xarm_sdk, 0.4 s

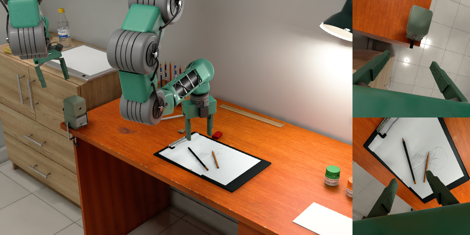R 281 -229 107, 0 0 -100, 77 -64 1, 71. L 349 468 164, -8 -33 -94, -97 25 0, 104. Base. Camera -1172 -919 998, 79 42 -45, 47 -88 -1
right.set_servo_cartesian([280.9, -229.5, 107.0, 179.7, 0.0, 50.4])
right.set_gripper_position(577)
left.set_servo_cartesian([348.8, 467.9, 163.9, -179.8, -20.0, -104.5])
left.set_gripper_position(850)
base.move(0.0, 0.0, 0.0)

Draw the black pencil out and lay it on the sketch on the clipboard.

right.set_servo_cartesian([281.4, -229.6, 108.5, 180.1, 0.0, 50.4])
left.set_servo_cartesian([348.9, 468.0, 164.0, -179.8, -19.9, -104.5])
base.move(0.0, -0.1, 0.0)
